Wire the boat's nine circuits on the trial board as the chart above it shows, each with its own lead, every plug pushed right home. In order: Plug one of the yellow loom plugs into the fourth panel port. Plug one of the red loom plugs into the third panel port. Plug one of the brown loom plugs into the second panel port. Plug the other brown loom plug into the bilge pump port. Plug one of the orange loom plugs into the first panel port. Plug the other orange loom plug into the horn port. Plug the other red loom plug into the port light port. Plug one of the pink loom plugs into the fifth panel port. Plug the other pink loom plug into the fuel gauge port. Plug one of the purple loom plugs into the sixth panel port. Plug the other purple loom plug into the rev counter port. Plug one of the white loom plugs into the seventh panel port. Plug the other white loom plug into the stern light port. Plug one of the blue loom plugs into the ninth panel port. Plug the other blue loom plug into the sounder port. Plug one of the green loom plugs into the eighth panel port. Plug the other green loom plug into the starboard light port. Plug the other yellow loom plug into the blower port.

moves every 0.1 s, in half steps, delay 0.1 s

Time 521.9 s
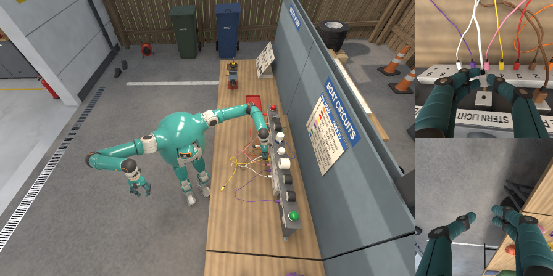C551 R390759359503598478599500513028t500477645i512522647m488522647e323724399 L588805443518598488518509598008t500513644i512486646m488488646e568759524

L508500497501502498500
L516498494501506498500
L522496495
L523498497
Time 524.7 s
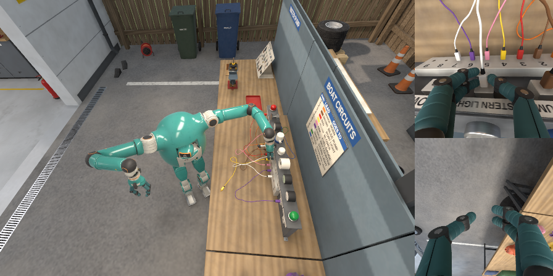C551 R390759359503598478599500513028t500477645i512522647m488522647e323724399 L597804442518597487521509597014t500515645i512483646m488485646e568759521

L465434509503510499500t500507500i500494500m500493500
L439416508503518499500i500496500
L417410509503528497500
L404410510506536496500t500502500e490438509
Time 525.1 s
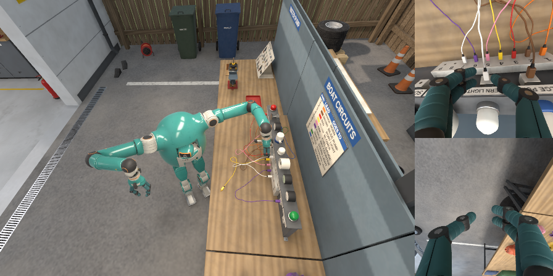C551 R390759359503598478599500513028t500477645i512522647m488522647e323724399 L585787444519597486534507594026t500522645i512479646m488479646e567750523

L398414507506538496500t500501501e487428505
L398416507506538496500t500501501
L401420506507536499500
L417428505505532498500
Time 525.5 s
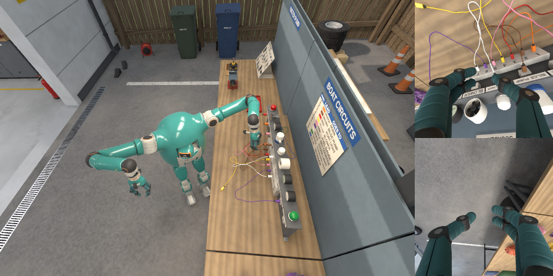C551 R390759359503598478599500513028t500477645i512522647m488522647e323725399 L564768445518597485558501581027t500523646i512479646m488478646e564734524

L434446506504524500500
L462470503502514501500
hold
L500500500
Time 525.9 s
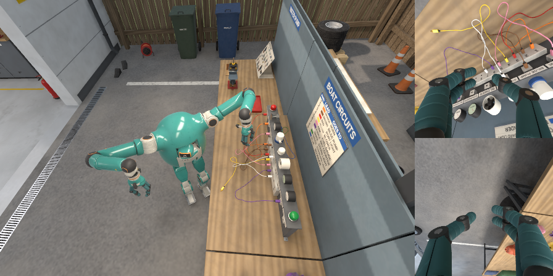C551 R390759359503598478599500513028t500477645i512522647m488522647e323725399 L554761445518597485567499574028t500523646i512479646m488478646e560724524

hold
hold
B499503500
B497509500
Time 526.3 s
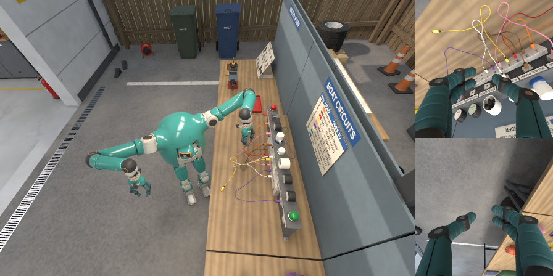C551 R390759359503598478599500513028t500477645i512522647m488522647e323725399 L554761445517597485567500574028t500523646i512479646m488478646e561725524

B494516500
B492522500
B490527500
B488530500
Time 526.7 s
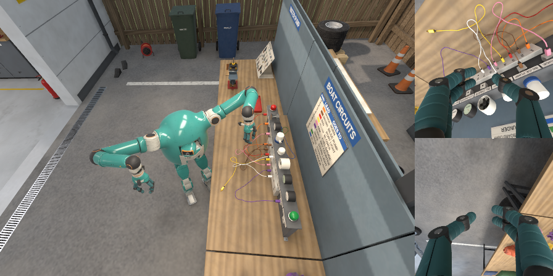C551 R396759367503598478599500513028t500477645i512522647m488522647e330725406 L561761453517597485567500574028t500523646i512479646m488478646e567725531

B487532501
B487534501
L500500500 B487535500
B487534500
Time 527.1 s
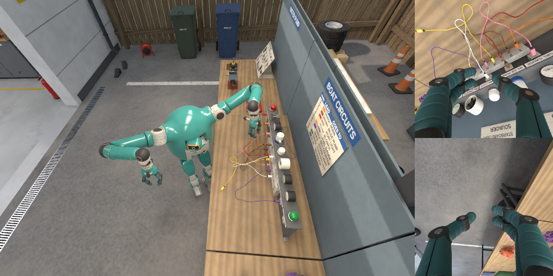C551 R407759378503598478599500513028t500477645i512522647m488522647e340725418 L571761464517597485567500574028t500523646i512479646m488478646e577725543

B488532500
B489529500
B491524500
B493518500
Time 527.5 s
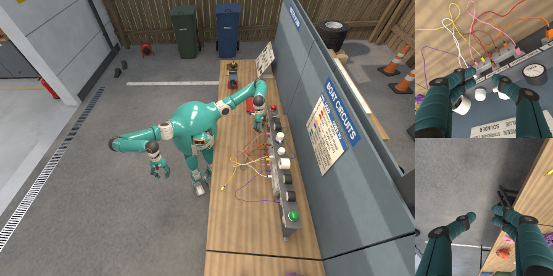C551 R416759389503597478599500513028t500477645i512522647m488522647e349725428 L581761475517597485567500574028t500523646i512479646m488478646e586725553

B495512500
hold
hold
hold
